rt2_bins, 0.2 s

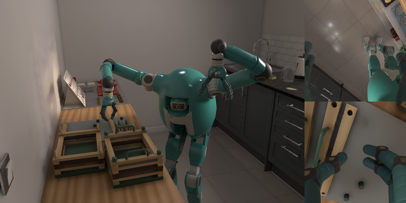R 368 -379 920, 3 -2 -100, 93 -37 3, 24, tips 0 -21 145, 12 20 146, -12 20 147. L 399 313 1169, 0 0 -100, 0 -100 0, 126, tips 0 75 145, 12 -74 147, -12 -74 147. Base. Camera 1659 639 1552, -84 -45 -31, -47 88 -2

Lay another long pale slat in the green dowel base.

0 107 133 126 128 130 100 206 128 128 128 128 128 128 128 128 128 128 128 128 128 128 128 0 128 128 128 128 128 128 128 128 128 128 128 128
